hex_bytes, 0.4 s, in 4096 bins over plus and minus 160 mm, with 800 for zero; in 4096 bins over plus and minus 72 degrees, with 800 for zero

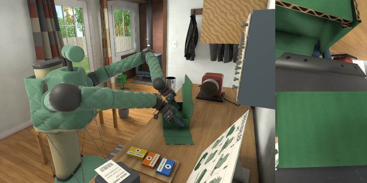R 237 537 911, 74 66 -15, 20 0 98, 2. L 256 527 1129, 61 79 -3, 6 -1 100, 9. Base. Camera 570, -1 34 94, 100 4 0

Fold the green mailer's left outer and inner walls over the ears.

800800800800800800FFF7008259008787FE898F48800800800
